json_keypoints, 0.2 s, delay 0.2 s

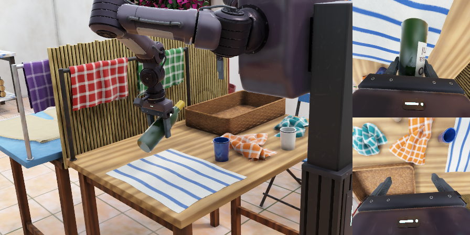R 426 -202 272, 0 0 -100, 0 100 0, 110. L 439 165 127, 5 -12 -99, 99 12 3, 60. Camera -588 998 583, 72 -63 -29, -67 -74 -5
{"right": {"points": [425.8, -201.8, 392.0, 425.7, -266.8, 272.0, 425.7, -136.8, 272.0]}, "left": {"points": [434.0, 178.8, 245.9, 479.0, 170.0, 128.0, 399.8, 160.1, 125.6]}}

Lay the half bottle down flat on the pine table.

{"right": {"points": [425.2, -201.6, 392.4, 425.2, -266.7, 272.4, 425.3, -136.7, 272.4]}, "left": {"points": [393.1, 185.9, 224.9, 427.7, 201.0, 105.8, 357.8, 196.7, 105.5]}}
